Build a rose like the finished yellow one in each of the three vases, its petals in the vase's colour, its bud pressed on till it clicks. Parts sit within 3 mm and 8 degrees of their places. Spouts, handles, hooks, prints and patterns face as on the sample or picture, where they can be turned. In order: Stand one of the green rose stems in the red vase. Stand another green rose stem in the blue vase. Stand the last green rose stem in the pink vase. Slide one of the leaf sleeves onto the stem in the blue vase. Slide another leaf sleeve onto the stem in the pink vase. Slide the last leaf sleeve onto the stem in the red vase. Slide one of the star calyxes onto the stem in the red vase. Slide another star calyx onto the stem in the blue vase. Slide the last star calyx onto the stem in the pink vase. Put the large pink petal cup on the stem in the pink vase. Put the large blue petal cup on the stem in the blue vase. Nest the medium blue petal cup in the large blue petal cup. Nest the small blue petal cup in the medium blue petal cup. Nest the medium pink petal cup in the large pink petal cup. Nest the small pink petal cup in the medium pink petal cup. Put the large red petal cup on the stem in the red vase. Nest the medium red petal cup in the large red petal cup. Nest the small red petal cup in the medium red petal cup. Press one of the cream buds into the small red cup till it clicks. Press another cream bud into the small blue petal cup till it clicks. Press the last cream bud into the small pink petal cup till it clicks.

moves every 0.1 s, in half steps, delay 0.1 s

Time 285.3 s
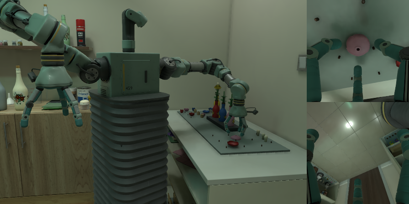C510 R433542412499600500582500557142t500418647i571541647m429541647e378464453 L616600564500600500535500406068t500542647i536479647m464479647e593512625

L497524501
L499524502
L499522502
hold
L497506501
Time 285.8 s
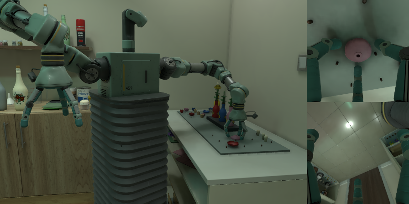C510 R433542412499600500582500557142t500418647i571541647m429541647e378464453 L616605564500600500535500406068t500542647i536479647m464479647e594514623

hold
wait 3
Lt500496500i496502500m503502500
Lt500495500m504503500
Lt500495500i496502500
Lt500495500i496502500m504502500
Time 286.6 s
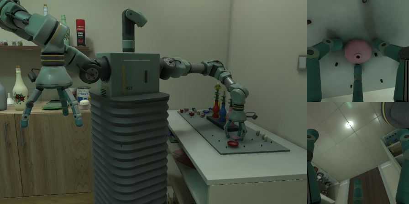C510 R433542412500600500582500557142t500418647i571541647m429541647e378464453 L616606564500600500535500406062t500539647i534480647m466480647e594515623

Lt500498500i499501500m501501500
Lt500497499i497502499m503502499
Lt500498500i498502500m503501500
Lt500498500i497502500
Li498501500m502501500
